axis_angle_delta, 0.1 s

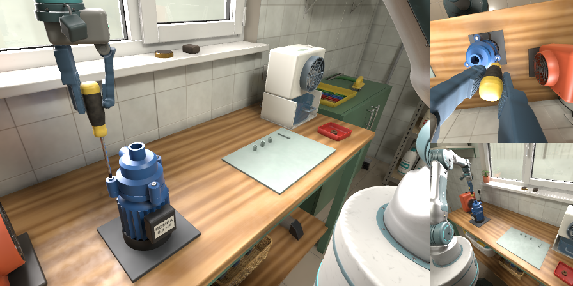R 347 549 365, 1 -1 -100, 3 100 -1, 28. Base. Camera -127 487 539, 81 -31 -50, -35 -94 3

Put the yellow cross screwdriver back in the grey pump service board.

position: 0.0 0.0 0.0; gripper: 0.0
base: 0.0 0.0 0.0
